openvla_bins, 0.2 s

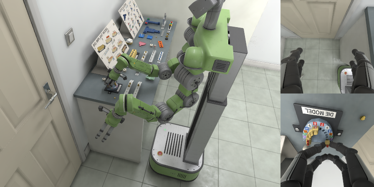R -234 -72 1499, -52 56 64, -9 71 -70, 7, tips 18 -10 147, 18 12 147, -18 5 145, -18 -5 145. L -180 173 1089, -47 52 71, 26 -68 68, 126, tips 18 74 147, 18 -74 147, -18 -74 147, -18 74 147. Base. Camera 1085, 3 -70 -71

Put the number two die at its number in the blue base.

128 131 130 128 128 128 0 128 128 128 128 128 128 128 128 128 128 128 128 128 128 128 128 128 128 255 128 128 128 128 128 128 128 128 128 128 128 128 128 128 128
